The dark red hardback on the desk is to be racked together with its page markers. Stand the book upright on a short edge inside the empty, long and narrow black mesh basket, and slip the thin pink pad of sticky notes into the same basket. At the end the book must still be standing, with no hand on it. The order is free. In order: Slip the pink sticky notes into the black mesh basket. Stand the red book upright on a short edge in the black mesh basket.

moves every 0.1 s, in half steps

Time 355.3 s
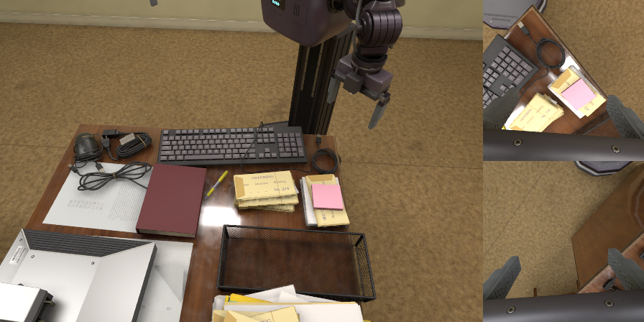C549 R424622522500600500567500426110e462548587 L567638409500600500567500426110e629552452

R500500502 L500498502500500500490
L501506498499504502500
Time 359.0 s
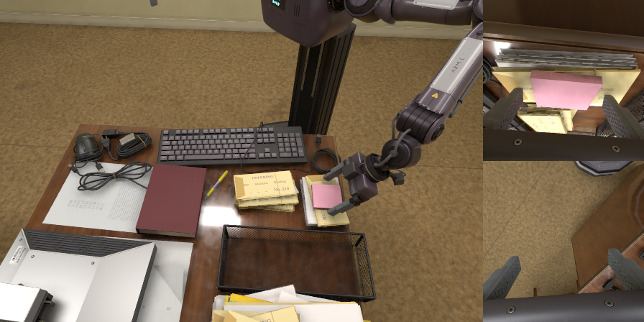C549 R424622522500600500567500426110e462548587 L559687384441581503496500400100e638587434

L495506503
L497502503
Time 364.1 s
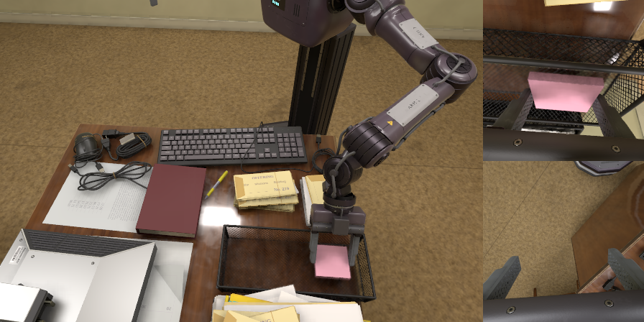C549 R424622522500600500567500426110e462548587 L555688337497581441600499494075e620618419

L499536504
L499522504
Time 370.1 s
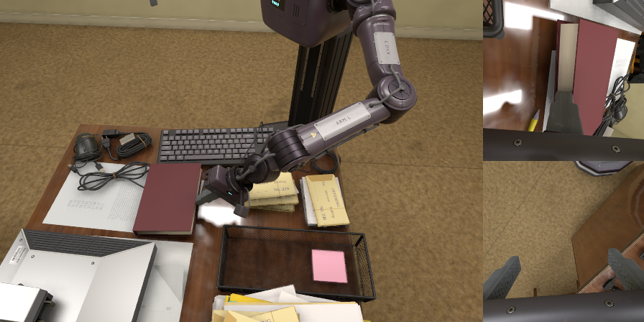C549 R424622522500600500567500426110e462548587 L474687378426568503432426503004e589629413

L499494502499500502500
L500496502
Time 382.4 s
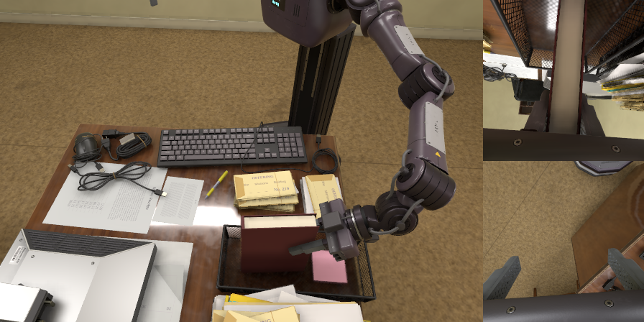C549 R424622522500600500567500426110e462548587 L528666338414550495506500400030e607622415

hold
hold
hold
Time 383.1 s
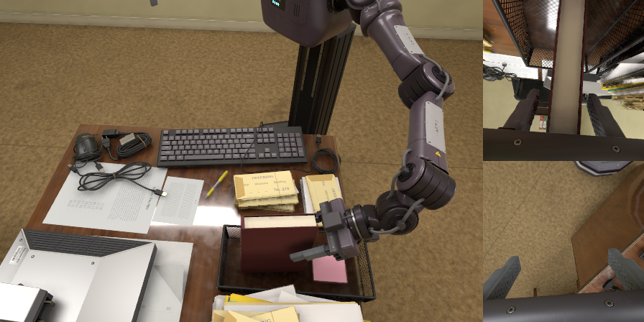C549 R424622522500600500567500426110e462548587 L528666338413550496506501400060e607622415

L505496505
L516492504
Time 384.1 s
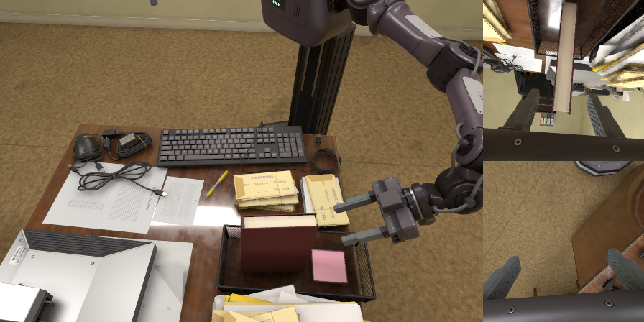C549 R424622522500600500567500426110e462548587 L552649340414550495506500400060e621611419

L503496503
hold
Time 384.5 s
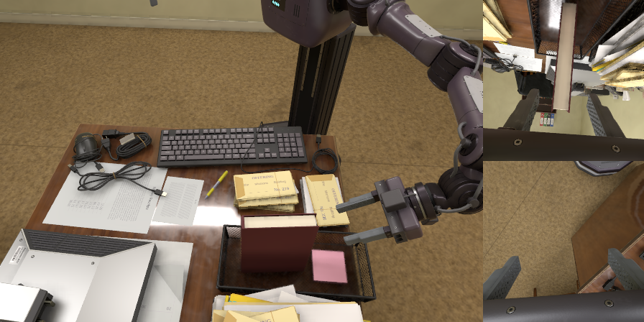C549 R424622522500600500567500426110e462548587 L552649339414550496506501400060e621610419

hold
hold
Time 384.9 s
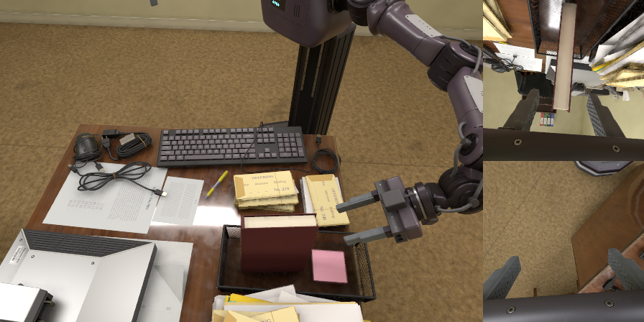C549 R424622522500600500567500426110e462548587 L552648339414550496506501400060e621610419

hold
hold
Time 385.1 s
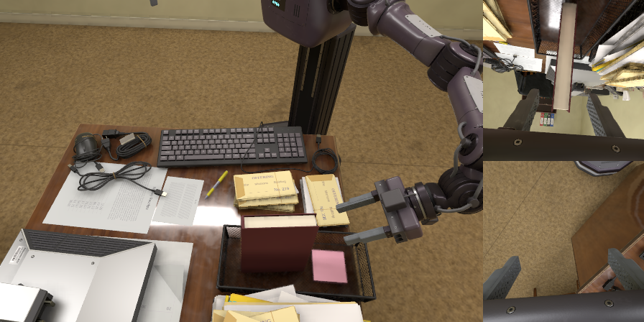C549 R424622522500600500567500426110e462548587 L552648339414550496506501400060e621610419

hold
hold
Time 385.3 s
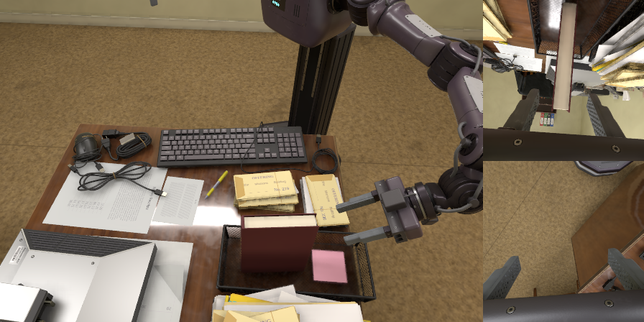C549 R424622522500600500567500426110e462548587 L552648339413550496506501400060e621610419

done
